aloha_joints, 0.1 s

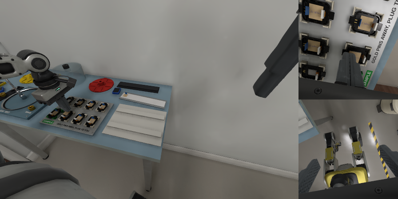R joints 140 34 -89 112 -41 100 -98, 267 -97 334, 0 0 -100, 0 -100 0, 110. L joints 69 106 -79 112 92 -80 -73, 276 501 47, 0 -1 -100, -98 -19 0, 0. Torso joints 327. Base. Head 25 42. Camera 116 35 407, 67 31 -67, 42 -91 0
[1.211, 1.851, -1.380, 1.952, 1.612, -1.390, -1.275, 0.00, 2.441, 0.600, -1.562, 1.949, -0.708, 1.743, -1.707, 1.00, 0.327, 0.000, 0.000, 0.000, 0.437, 0.735]

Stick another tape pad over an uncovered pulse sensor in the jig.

[1.199, 1.859, -1.398, 1.964, 1.598, -1.365, -1.261, 0.00, 2.441, 0.599, -1.562, 1.949, -0.708, 1.743, -1.707, 1.00, 0.327, 0.000, 0.000, 0.000, 0.437, 0.735]
